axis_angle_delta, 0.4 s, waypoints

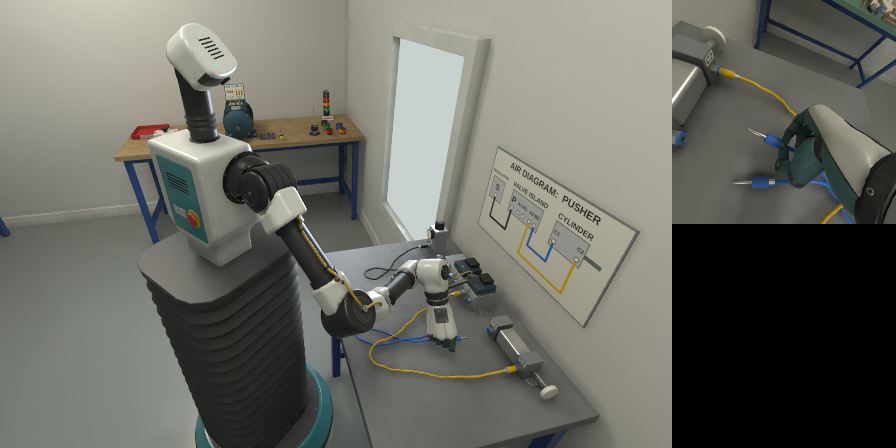R 274 -579 40, 25 -9 -96, -80 -57 -16, 0, tips 17 36 106, 19 54 108, 7 45 63, -10 43 56, -22 42 51. Base. Camera -447 -729 892, 66 51 -55, 61 -79 -1

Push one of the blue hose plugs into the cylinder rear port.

position: 2.8 -0.6 -0.4; rotation: 0.47 -0.15 0.87 13.3; thumb: 0.2 1.4 -0.8; index: 0.3 -1.3 -0.8; middle: 0.0 0.0 0.0; ring: 0.0 0.0 0.0; little: 0.1 0.0 0.0
base: 0.0 0.0 0.0
